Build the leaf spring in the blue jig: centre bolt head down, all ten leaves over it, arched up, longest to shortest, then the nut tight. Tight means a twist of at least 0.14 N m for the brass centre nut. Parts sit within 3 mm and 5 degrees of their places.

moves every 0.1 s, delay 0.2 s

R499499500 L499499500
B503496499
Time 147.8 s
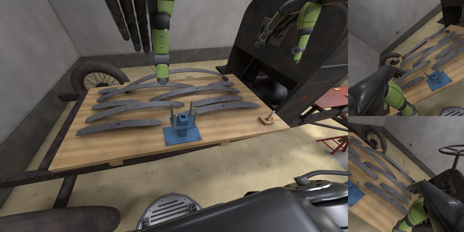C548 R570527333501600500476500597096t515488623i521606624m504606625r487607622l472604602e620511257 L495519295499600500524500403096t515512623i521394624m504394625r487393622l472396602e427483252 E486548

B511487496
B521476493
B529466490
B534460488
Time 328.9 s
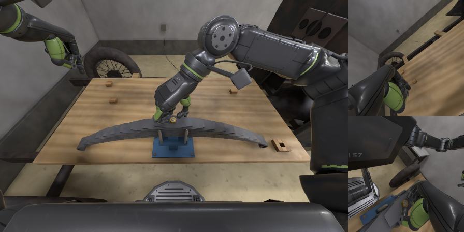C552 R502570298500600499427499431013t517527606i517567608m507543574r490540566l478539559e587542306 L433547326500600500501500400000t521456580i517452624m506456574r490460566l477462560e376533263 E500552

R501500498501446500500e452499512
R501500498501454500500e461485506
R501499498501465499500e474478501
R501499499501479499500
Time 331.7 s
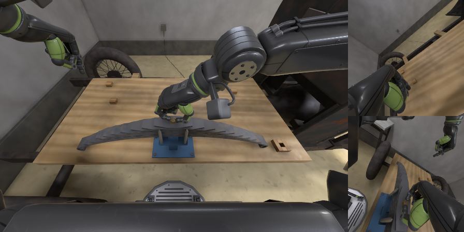C552 R502570299500600500412500547005t518532606i518560608m507544564r490541557l478541552e598508287 L433547326500600500501500400000t521456580i517452624m506456574r490460566l477462560e376533263 E500552

R501500499500542499500t499506497i502491495m500501499r500501499e463463487
R501500499500547499500
R502500499500553499500e442464485
R501501499500556500500
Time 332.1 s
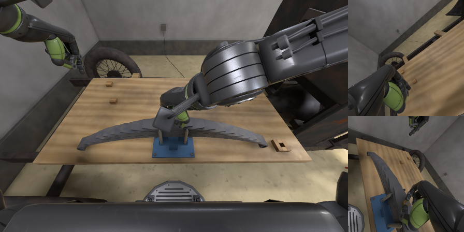C552 R502570299500600500459500591005t518532606i518560608m507545563r490542556l478542551e583492281 L433547326500600500501500400000t521456580i517452624m506456574r490460566l477462560e376533263 E500552

R501501499501556500500e441486497
R502501499500556499500
R501501499500555500500
R501501499500546500500e466508509
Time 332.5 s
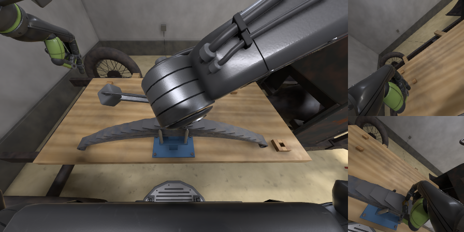C552 R502570299500600500541500591005t518533606i518560609m507545562r490542556l478542551e558484278 L433547326500600501501501400000t521456580i517452624m506456574r490460566l477462560e377533264 E500552

R501501499499533500500e483518523
R501501499499518500500e493515519
hold
hold
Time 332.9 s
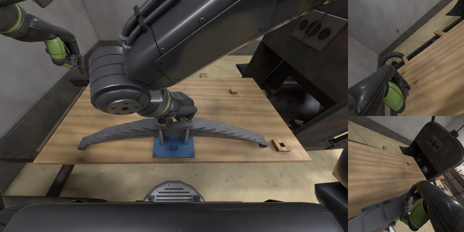C552 R502570298500600501581499559005t517533606i518560609m507545562r490542556l478542551e549489282 L434547326500600500501500400000t521456580i517452624m506456574r490460566l477462560e377533264 E500552

hold
R501501499499498500500t500503499i501494497e502504505
R501500500499495500500t500501500i500499500e504506508
R501500500499494501500t500498500i500502500
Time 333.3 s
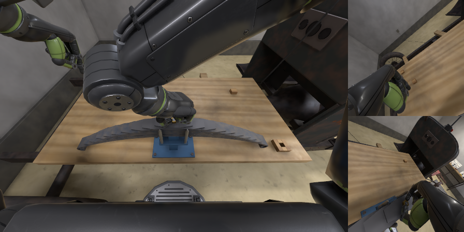C552 R502570298501600501581499559005t517533606i518560609m507545562r490542556l478542551e549489283 L434547326500600501501501400000t521456580i517452624m506456574r490460566l477462560e377533264 E500552

R501500499499492501500t500496500i500504500
R501500499499484501500t499493501i499507499m500499502r500499502l500499501
R500499499500475501500t499495500m500499507r500500504
R501499499500462500500t500499500i499503499m500498507r500499503l500498505e530509511
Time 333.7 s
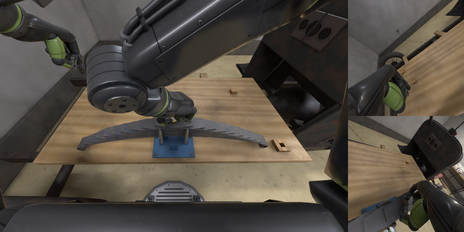C552 R502570298500600500571500571011t518528606i518564608m507545563r490542557l478541551e552490285 L434547326500600501501501400000t521456580i517452624m506456574r490460566l477462560e377533263 E500552

R501498500499450500500m500499507r500499506l500499504
R501498500499445501500m499500505
R501499500500445501500i500499500r500499505l501500502e556524509
R500499499500447501500m500500502r500500502
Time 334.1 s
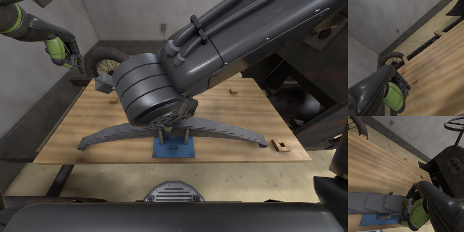C552 R502570298500600499509501600013t517527606i517567608m507543572r490541563l478540556e570496290 L434547326500600501501501400000t521456580i517452624m506456574r490460566l477462560e377533263 E500552

R500498499500448501500r500500502l501500502
R500498500500451501500m500500501l500500502e548538503
R500499500500454502500
R500499500500456502500
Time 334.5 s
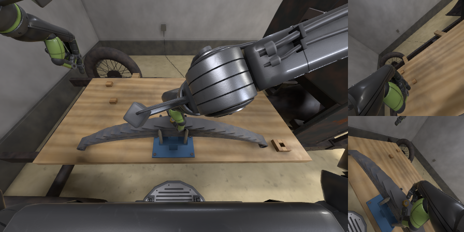C552 R502570299501600500443501582012t517527606i517566608m506543574r490540566l479540558e593511293 L433547326500600501501501400000t521456580i517452624m506456574r490460566l477462560e376533263 E500552

R501499500500457501500l500500501
R500499500500457501500e506550516
R500499500500455501500e493558523
R501500500500452500500
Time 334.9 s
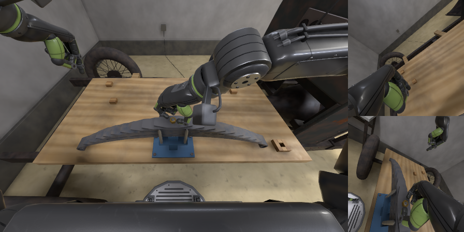C552 R502570299500600501402500520012t518527606i517566608m506543574r490540566l478539559e600529297 L433546326500600501501501400000t521456580i517452624m506456574r490460566l477462560e376533263 E500552

R501500499500449500500
R500499498500447500500
R500499498500445501500
R500500498500445500500e453508518
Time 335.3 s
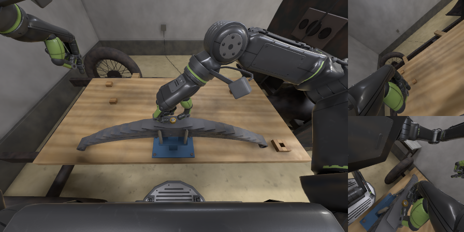C552 R502570299500600500410500456012t518527606i517566608m506543574r490540566l478540560e590545305 L433547326500600500501500400000t521456580i517452624m506456574r490460566l477462560e376533263 E500552

R500500498501445500500
R501499498501445500500e454488510
R501500498501452499500e464471504
R502500498501463499500e476464499
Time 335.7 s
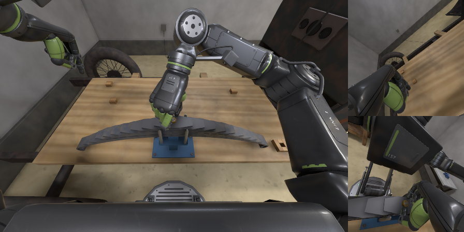C552 R502570298499600499484499401012t518527606i517566608m506543574r490540566l478540560e571546311 L433547326500600500501500400000t521456580i517452624m506456574r490460566l477462560e376533263 E500552

R502499499501478500500e486476498
R501499500501491500500
hold
hold
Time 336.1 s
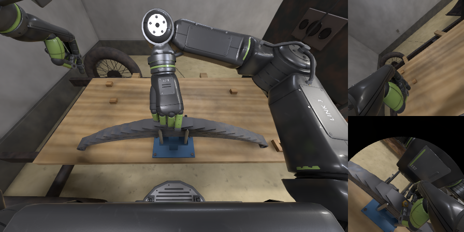C552 R502570298500600500520500402012t518527606i517566608m506543574r490540566l478540560e564536311 L433547326500600501501501400000t521456580i517452624m506456574r490460566l477462560e377533263 E500552

Rt500501500i500499500
R501500498t500505500i501495500
R501501498
Ri501495500
